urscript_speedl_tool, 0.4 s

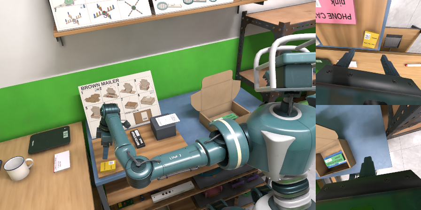R 547 687 1135, -20 96 21, 95 13 29, 0. L -298 726 779, -27 96 -5, 16 0 -99, 78. Base. Camera 1630, -5 54 84, 100 8 0

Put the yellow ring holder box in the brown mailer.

speedl(in_tool([0.000, 0.000, 0.000, 0.00, 0.00, 0.00]), a=5) # right
rq_move(255) # right
speedl(in_tool([0.027, 0.007, 0.131, 0.00, 0.00, 0.00]), a=5) # left
rq_move(103) # left
set_base([0.000, 0.000, 0.000])
